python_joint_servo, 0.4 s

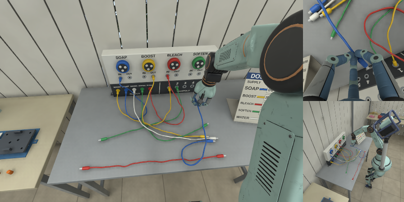R joints 11 21 102 3 46 -39, 481 -88 137, 7 1 -100, 89 44 6, 0, tips 0 -6 147, 12 5 147, -4 3 147. Torso joints 278. Base. Head -6 49. Camera 50 202 676, 66 -7 -75, -10 -99 0
arm.servo_j([0.188, 0.362, 1.788, 0.060, 0.796, -0.685])
arm.gripper.move(0.000)
arm.move_thumb(0.000, -0.006, 0.147)
arm.move_index(0.012, 0.005, 0.147)
arm.move_middle(-0.004, 0.003, 0.147)
torso.move(0.278)
base.move(0.000, 0.000, 0.000)
head.move(-0.102, 0.851)

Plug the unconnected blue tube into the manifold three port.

arm.servo_j([0.154, 0.623, 1.455, 0.040, 0.852, -0.527])
arm.gripper.move(0.005)
arm.move_thumb(0.000, 0.008, 0.138)
arm.move_index(-0.009, -0.004, 0.135)
arm.move_middle(0.013, -0.007, 0.134)
